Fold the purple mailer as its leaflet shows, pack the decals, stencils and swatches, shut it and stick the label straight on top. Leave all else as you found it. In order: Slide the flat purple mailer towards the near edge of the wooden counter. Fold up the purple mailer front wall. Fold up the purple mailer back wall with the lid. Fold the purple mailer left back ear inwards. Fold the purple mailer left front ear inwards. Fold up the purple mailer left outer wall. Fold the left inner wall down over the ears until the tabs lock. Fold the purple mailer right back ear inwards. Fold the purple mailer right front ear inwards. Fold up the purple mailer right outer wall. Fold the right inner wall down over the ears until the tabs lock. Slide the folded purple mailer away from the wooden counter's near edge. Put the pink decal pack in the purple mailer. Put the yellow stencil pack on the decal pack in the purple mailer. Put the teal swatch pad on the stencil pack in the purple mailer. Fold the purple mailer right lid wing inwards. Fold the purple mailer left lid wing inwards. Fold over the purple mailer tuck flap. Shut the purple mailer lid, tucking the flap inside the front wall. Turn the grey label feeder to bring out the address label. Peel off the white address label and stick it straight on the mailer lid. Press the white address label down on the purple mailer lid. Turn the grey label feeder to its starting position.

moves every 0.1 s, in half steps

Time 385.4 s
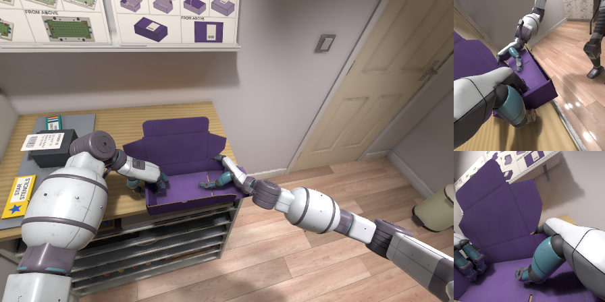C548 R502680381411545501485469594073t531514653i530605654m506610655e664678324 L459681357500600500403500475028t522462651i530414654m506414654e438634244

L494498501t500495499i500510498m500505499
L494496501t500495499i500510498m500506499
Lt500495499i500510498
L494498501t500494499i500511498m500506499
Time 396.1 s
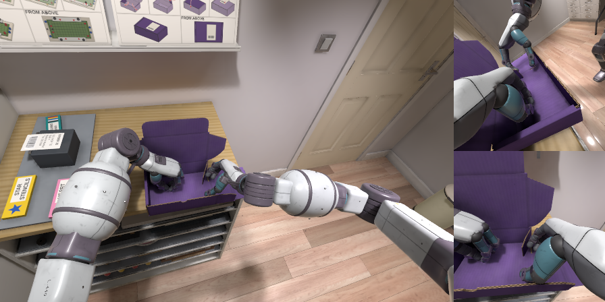C548 R509676367447585503506500600058t521518653i530596654m506597654e648658346 L474682364501600501404501474000t522448651i529431653m506428653e443637250

R446504504516526496500i500499501 Lm500498501
R452506511519524493500
R457510513521522492500
R462510514520518495500t500501500i500501500
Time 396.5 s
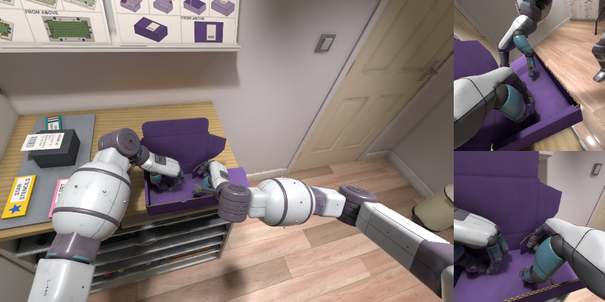C548 R499676369453584526525485596058t521518653i530595655m506597654e630661345 L474682364501600501404501474000t522448651i529430653m506428653e443637250

R477508512513510496500
R495506507504502498500i500502499
R516502501490490503500
R531500496480480505500i501502500e570488510
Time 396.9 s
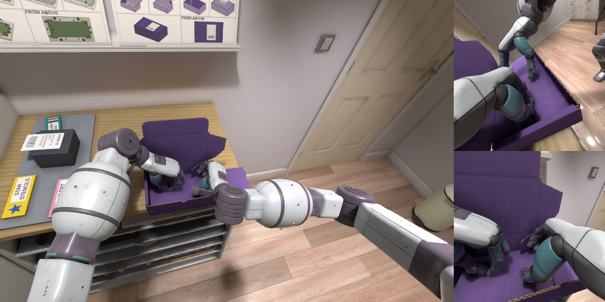C548 R499676369453584527525484595057t521519653i529596654m506597654e629662345 L473682364501600501404501474000t522448651i529430653m506428653e443637250

R540500496478474504500i501502500e584482512
R541500497479474504500e587480508
R539502503483476502500i500502500e580476507
R538502510487476497500i500501500
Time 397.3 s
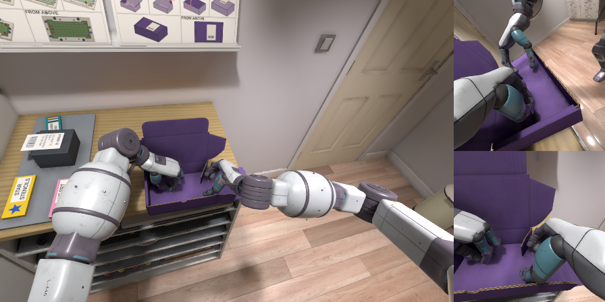C548 R509676367448585504506498600058t521519653i530598654m506597654e646658347 L474682364501600501404501474000t522448651i529430653m506428653e443637250

R538504513489478496500i499500500
R539502516491478496500
R540502522496480491500i500499500
R542500526500486487500
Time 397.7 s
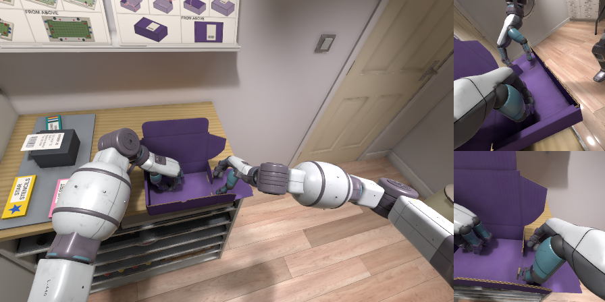C548 R519676370453588493491502600058t521519653i530597654m506597654e659651348 L474682364501600501404501474000t522448651i529430653m506428653e443637250

R547496517501496479500e525462514
R551490508502504472500e509462518
R554486500502510468500e494468519
R553490489502512468500e488476517
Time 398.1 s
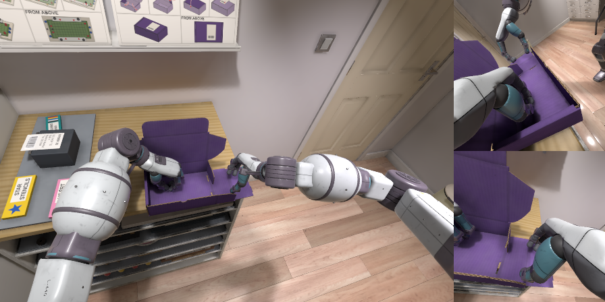C548 R532673370470595496495502600058t521519653i530597654m506597654e663644351 L474682364501600501404501474000t522448651i529430653m506428653e443637250

R538498470504506476500e493488508
R521504453504498489500e502502499
R490512458504496507500e504516491 Le497504495
R464518473499498521500
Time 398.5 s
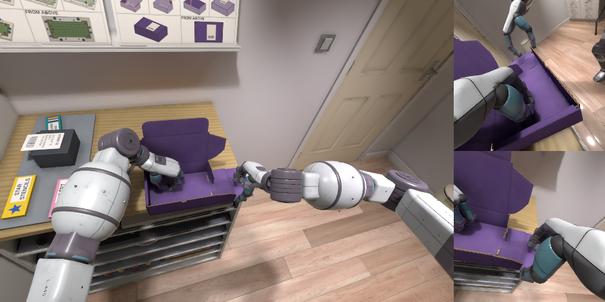C548 R534674361472596499495499600058t521519653i530597654m506597654e663644351 L474682364501600501404501474000t522448651i529430653m506428653e442636250

R458514496497500521500
R463512516497504517500
R475510535496506509500
R481506547496508504500
